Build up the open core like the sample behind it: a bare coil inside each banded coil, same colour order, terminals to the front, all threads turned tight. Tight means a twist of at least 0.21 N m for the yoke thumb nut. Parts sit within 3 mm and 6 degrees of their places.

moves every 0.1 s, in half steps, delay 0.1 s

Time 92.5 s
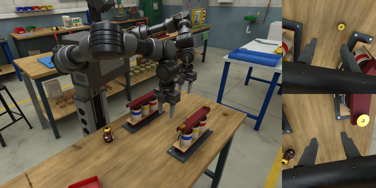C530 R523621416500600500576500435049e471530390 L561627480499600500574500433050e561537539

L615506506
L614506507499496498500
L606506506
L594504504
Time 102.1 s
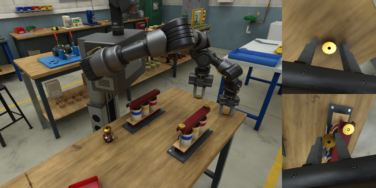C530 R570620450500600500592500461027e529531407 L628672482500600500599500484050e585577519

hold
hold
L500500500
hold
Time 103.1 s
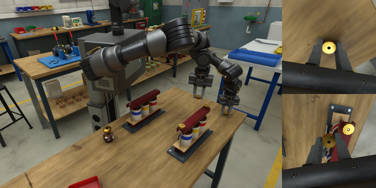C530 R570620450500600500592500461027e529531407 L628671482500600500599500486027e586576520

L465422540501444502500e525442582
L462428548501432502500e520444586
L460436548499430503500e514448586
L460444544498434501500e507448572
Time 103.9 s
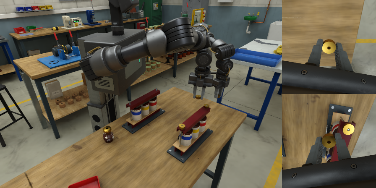C530 R570620450500600500592500461027e529531407 L617646496500600500583500555027e591555548

hold
hold
hold
hold
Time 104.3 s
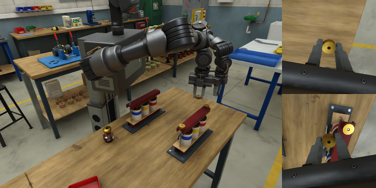C530 R570620450500600500592500461027e529531407 L615644498500600500578500562027e591553550

B499500500
B492500498
L498500501 B479500494
B464500489
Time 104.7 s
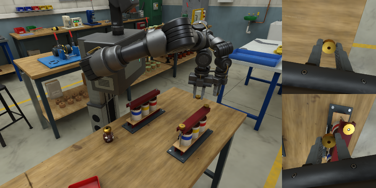C530 R569620450500600500592500461027e528531407 L615644498500600500578500562027e590553550

B452501485
B444501483
B439501482
L499498503499500498500 B438501483
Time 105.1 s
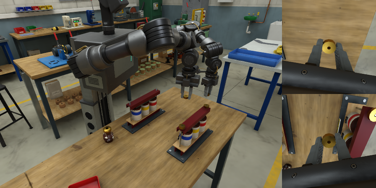C530 R550620453500600500590500457027e508531411 L598644499499600500581501559027e576553552

L503502501 B444501483
B452501486
B464500490
B478500494
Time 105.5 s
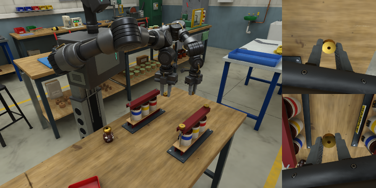C530 R526620458501600500588499453027e482531419 L575644502500600500584500555027e556553556

hold
hold
hold
hold
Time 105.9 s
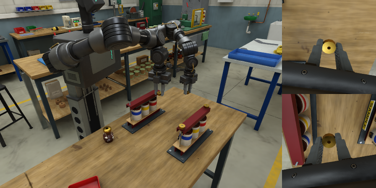C530 R520620460501600500588499452027e476531421 L570644504500600499584500554027e552553558

hold
hold
hold
hold
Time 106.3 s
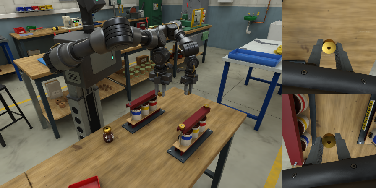C530 R520620460500600500588499452027e476531421 L570644503500600500584500554027e552553557

hold
hold
hold
R479498499500478500500
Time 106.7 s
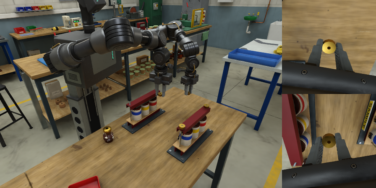C530 R521620460500600500588500452027e476531421 L571644503500600500584500554027e552553557

R463498498500454500500 L495496498
R449498495500436500500 L467484496
R445496495500432500500 L433466490e494462507
R442494494500432500500 L405452487e491448504
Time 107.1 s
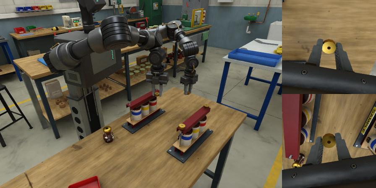C530 R515620459501600500597499475027e474529418 L569643503500600500584500554027e552552558

R441494497500432500500 L389444486e488444499
R443496496501432502500 L387444485e486444493
R445498497501432502500 L388444484501502502500e480438481
R445498495499432503500 L388446484e479442475
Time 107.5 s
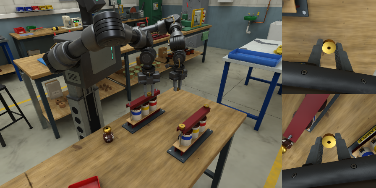C530 R504619459501600500598499520027e469525413 L550634500501600499584500554027e550542558

R445498495498432501500 L387448485e479452470
R445496495500432500500 L389456486e481462465
R444498498500432500500 L398472486e481472460
R445500495500432500500 L426498489
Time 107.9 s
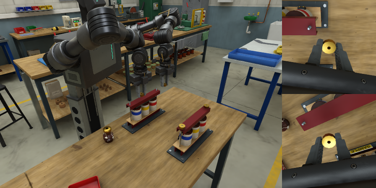C530 R495619458500600500582500557027e465522410 L531625498501600499585500553027e546532552

R446504494500432500500 L456520492
R449512495501434502500 L483520497
R453522498501440502500
R465532501499458503500
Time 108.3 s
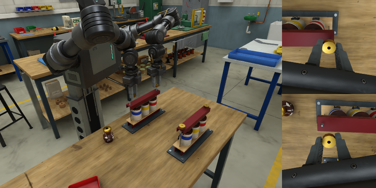C530 R484619457501600500549500587027e462520407 L518625496500600500585500553027e544533546

R480534501498478501500
R493524499
R497510499500498500500 L500500500
hold
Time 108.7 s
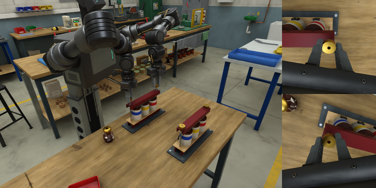C530 R479625457500600500526500597027e464525406 L518625496500600500585500553027e544533546

hold
hold
R502504499 L500504500
R504510498502500499500e502504499 L502510499
